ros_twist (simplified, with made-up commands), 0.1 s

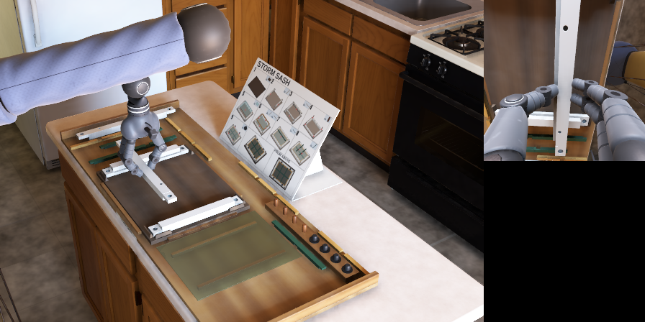R 615 -58 102, 1 0 -100, -100 5 -1, 20, tips 0 -21 176, 15 21 178, -15 21 178. Base. Camera -60 -1521 1150, 48 69 -54, 82 -57 1

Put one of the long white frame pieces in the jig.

twist: {linear: {x: -0.196, y: -0.106, z: -0.010}, angular: {x: 0.00, y: 0.00, z: 0.00}}
gripper: {position: 0.005}
thumb: {thumb_x: 0.000, thumb_y: 0.000, thumb_z: 0.000}
index: {index_x: 0.000, index_y: 0.000, index_z: 0.000}
middle: {middle_x: 0.000, middle_y: 0.000, middle_z: 0.000}
cmd_vel: {linear: {x: 0.000, y: 0.000}, angular: {z: 0.00}}
